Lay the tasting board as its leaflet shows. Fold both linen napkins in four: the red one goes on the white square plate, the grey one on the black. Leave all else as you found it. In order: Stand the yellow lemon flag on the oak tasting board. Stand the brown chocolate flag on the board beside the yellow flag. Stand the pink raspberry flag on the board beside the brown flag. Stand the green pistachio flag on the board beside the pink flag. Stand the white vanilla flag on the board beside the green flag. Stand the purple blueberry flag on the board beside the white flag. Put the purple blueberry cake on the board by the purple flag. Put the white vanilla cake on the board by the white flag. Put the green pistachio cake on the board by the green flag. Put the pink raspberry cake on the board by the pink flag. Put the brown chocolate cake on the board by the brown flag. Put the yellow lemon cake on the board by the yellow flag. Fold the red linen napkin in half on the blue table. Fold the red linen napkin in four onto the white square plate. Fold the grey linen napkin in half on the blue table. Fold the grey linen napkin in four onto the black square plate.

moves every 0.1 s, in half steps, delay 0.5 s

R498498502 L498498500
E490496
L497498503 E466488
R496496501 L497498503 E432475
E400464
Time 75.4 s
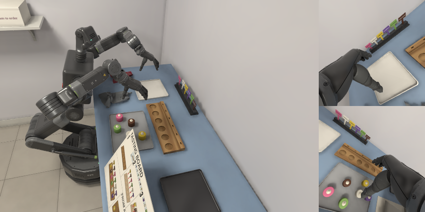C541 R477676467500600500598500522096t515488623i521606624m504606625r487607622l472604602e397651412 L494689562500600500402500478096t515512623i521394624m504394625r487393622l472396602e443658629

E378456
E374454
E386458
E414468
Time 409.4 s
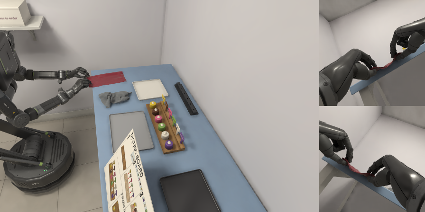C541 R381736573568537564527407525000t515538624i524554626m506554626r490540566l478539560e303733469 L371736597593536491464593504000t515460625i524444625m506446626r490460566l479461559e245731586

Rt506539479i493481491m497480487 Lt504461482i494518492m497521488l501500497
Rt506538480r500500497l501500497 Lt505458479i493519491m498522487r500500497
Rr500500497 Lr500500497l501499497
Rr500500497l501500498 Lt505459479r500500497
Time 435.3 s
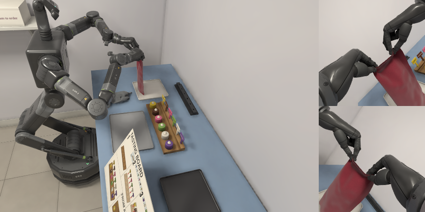C541 R481666551540575552547434559000t514541625i524549625m507551626r490543556l478542551e433682444 L472666575564576487426565516000t517455625i527447626m506450627r490457556l478458551e383642654

R540546513497502501500 L540544518502498501500
R542546514 L541544520
R543544512 L540544518
R543546512 L541544520500500500500
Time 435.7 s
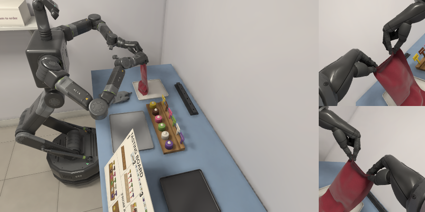C541 R487674553540576550548436559000t514541625i524549625m507551626r490543556l478542551e433684446 L478674578564576487426565515000t517455625i527447626m506450627r490457556l478458551e385648653

R543544512 L541542520
R540544513 L539542520500498500500
R540540513 L538540519
R539540511 L536538518e516520483
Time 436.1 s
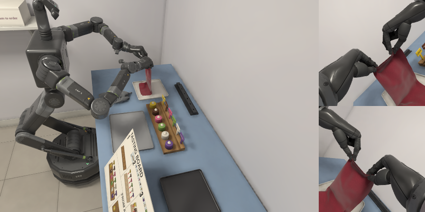C541 R496683556540577549550437559000t514541625i524549625m507551626r490543556l478542551e434687450 L487683581563577488425564515000t517455625i527447626m506450627r490457556l478458551e388652651

R535536509 L534536517500500500500e516518483
R534534508 L532532516
R531528509 L530530516501498503500
R525526507 L526526516
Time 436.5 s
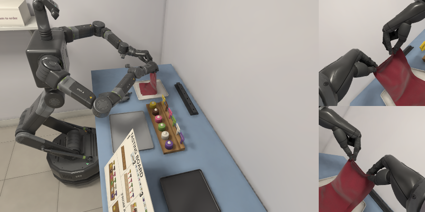C541 R505693560540577549550437559000t514541625i524549625m507551626r490543556l478542551e435689455 L496693584563577488424564515000t517455625i527447626m506450627r490457556l478458551e391659648

R522522505 L520522513
R512512503 L509512509
R503504499498502499500
L498498505
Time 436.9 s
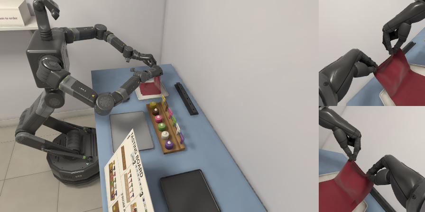C541 R512700562540577549550437559000t514541625i524549625m507551626r490543556l478542551e437689460 L504700586562577488424563515000t517455625i527447626m506450627r490457556l478458551e395663644

hold
R499498497
hold
hold
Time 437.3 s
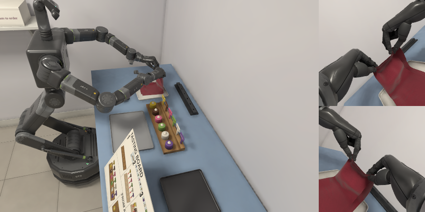C541 R517705564540577549550437559000t514541625i524549625m507551626r490543556l478542551e438687464 L508705588561578488423562515000t517455625i527447626m506450627r490457556l478458551e397666641

hold
hold
hold
hold
hold
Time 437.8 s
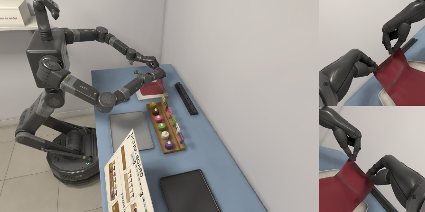C541 R517705564540578548550437559000t514541625i524549625m507551626r490543556l478542551e438688464 L508705588561578488423563515000t517455625i527447626m506450627r490457556l478458551e397666641

hold
hold
hold
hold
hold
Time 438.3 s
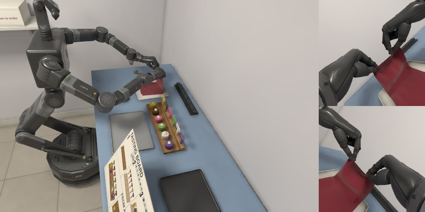C541 R517705564540578548550437559000t514541625i524549625m507551626r490543556l478542551e438688464 L508705588561578488423563515000t517455625i527447626m506450627r490457556l478458551e397666641

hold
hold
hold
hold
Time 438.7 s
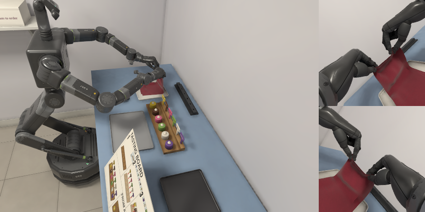C541 R517705564540578548550437559000t514541625i524549625m507551626r490543556l478542551e438688464 L508705588561578488423563515000t517455625i527447626m506450627r490457556l478458551e397666641

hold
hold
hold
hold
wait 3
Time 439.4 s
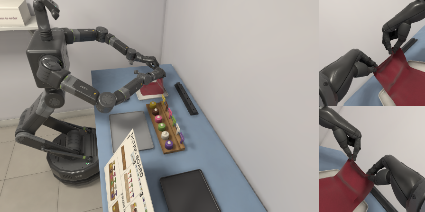C541 R517705564540578548550437559000t514541625i524549625m507551626r490543556l478542551e438688464 L508705588561578488423563515000t517455625i527447626m506450627r490457556l478458551e397666641

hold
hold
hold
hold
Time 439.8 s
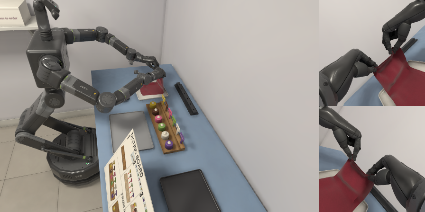C541 R517705564540578548550437559000t514541625i524549625m507551626r490543556l478542551e438688464 L508705588561578488423563515000t517455625i527447626m506450627r490457556l478458551e397666641

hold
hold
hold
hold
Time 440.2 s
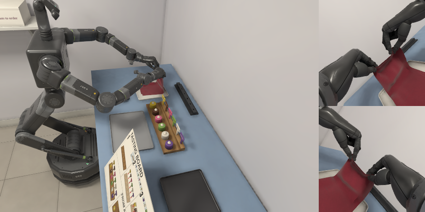C541 R517705564540578548550437559000t514541625i524549625m507551626r490543556l478542551e438688464 L508705588561578488423563515000t517455625i527447626m506450627r490457556l478458551e397666641

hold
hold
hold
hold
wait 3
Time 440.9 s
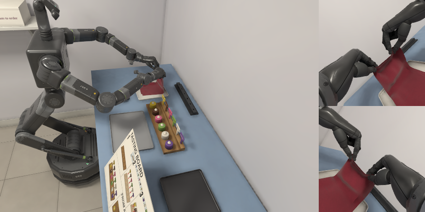C541 R517705564540578548550437559000t514541625i524549625m507551626r490543556l478542551e438688464 L508705588561578488423563515000t517455625i527447626m506450627r490457556l478458551e397666641

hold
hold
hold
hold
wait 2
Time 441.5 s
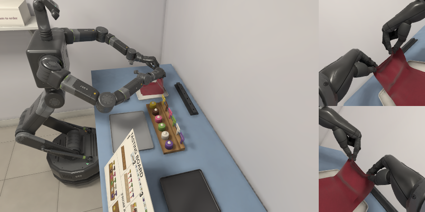C541 R517705564540578548550437559000t514541625i524549625m507551626r490543556l478542551e438688464 L508705588561578488423563515000t517455625i527447626m506450627r490457556l478458551e397666641

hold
R491506496 L491504505502500501500
R483514495497500501500 L485512504501502503500
R475520491497502503500 L479518504502502505500
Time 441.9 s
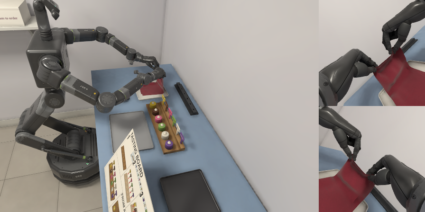C541 R517705564540578548550437559000t514541625i524549625m507551626r490543556l478542551e438688464 L508705588561578488423563515000t517455625i527447626m506450627r490457556l478458551e397666641

R474520489497502503500 L478520501502502505500
R473524488497502503500 L474524499502502505500
R470528489495504502500 L472528499502504505500
R466532487494504504500 L470530498502504505500
